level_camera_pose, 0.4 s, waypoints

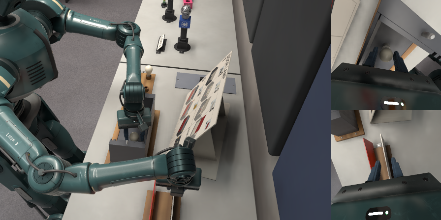R 71 768 525, 3 94 35, 100 1 -9, 30. L -66 864 790, 0 100 0, -98 0 -19, 43. Base. Camera 927, 4 67 74, 100 -5 0
R518692381503594535600501491030 L484716448500600500402500481043 B500500500

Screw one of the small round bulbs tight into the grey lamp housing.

L484716448500600500451500413043
